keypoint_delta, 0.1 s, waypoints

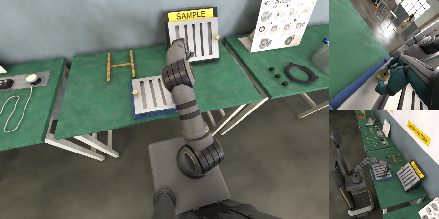R 129 562 488, 1 100 0, 41 0 -91, 12, tips 13 22 91, 15 56 92, 6 38 53. Base. Camera 603, 0 87 50, 100 0 0

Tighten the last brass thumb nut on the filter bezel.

R501499501502500486493500509t500502499i500497499m500500500 B500499500
